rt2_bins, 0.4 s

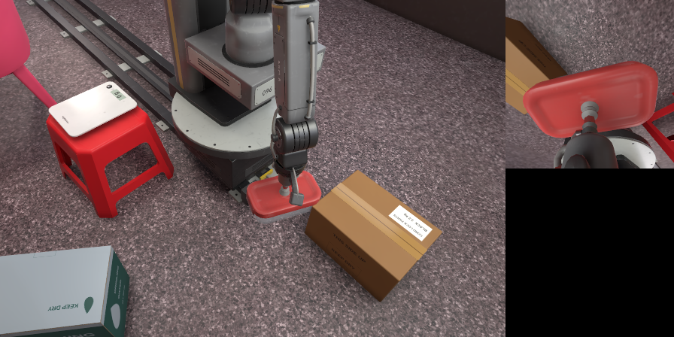R 403 -200 340, 0 0 -100, -40 -92 0, 0. Camera 697 -600 1011, -46 45 -77, 67 74 3

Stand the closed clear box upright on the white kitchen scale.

0 73 60 144 127 128 84 255
